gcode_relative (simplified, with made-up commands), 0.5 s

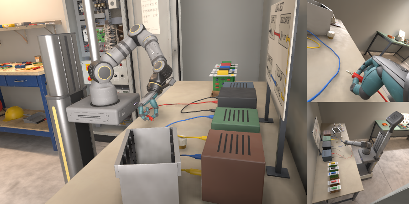R 377 -212 30, 25 -27 -93, -73 -69 0, 2, tips 14 27 90, 16 46 91, 5 38 52. Base. Camera 677 -992 372, -32 90 -31, 95 32 -7

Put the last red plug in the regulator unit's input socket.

G91 G1 X74.6 Y-37.6 Z29.0 A1.3 B1.4 C18.5 S0.0
M100 (thumb) -0.2 -2.5 2.1
M100 (index) -0.4 1.9 2.0
M100 (middle) 0.0 0.2 0.3
